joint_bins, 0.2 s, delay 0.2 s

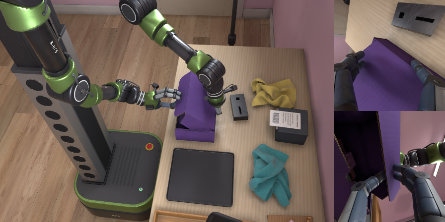R joints -73 -5 51 -79 -61 127, 383 -14 138, 98 -3 22, -22 1 98, 7, tips 0 -9 143, 12 16 147, -12 16 147. L joints -32 24 48 -2 -61 142, 517 26 105, -8 55 -83, 36 -76 -54, 103, tips 0 58 147, 12 -62 147, -12 -62 146. Torso joints 838. Base. Camera 546 -830 1175, -16 58 -80, 99 15 -9

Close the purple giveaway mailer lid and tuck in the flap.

137 118 156 167 137 86 69 128 128 128 128 129 128 128 130 128 128 128 128 128 128 128 205 128 130 128 128 128 128 128 128 128 128 128 128 128
